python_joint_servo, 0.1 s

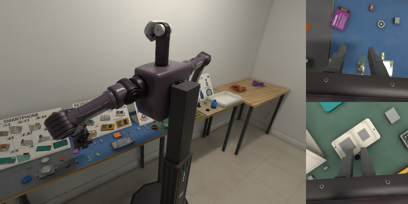R joints 7 101 -80 97 2 -14 -48, 248 -633 867, 32 -31 -90, -69 -73 0, 12. L joints 20 81 -64 110 -21 -21 -97, 417 342 875, 45 -11 -89, -25 -97 0, 39. Torso joints 855. Base. Camera -496 679 1667, 59 -67 -45, -74 -67 2
right.servo_j([0.130, 1.769, -1.391, 1.695, 0.026, -0.243, -0.831])
right.gripper.move(0.012)
left.servo_j([0.351, 1.410, -1.115, 1.920, -0.360, -0.373, -1.695])
left.gripper.move(0.039)
torso.move(0.855)
base.move(0.000, 0.000, 0.000)

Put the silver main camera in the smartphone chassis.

right.servo_j([0.126, 1.774, -1.368, 1.864, 0.023, -0.383, -0.877])
right.gripper.move(0.010)
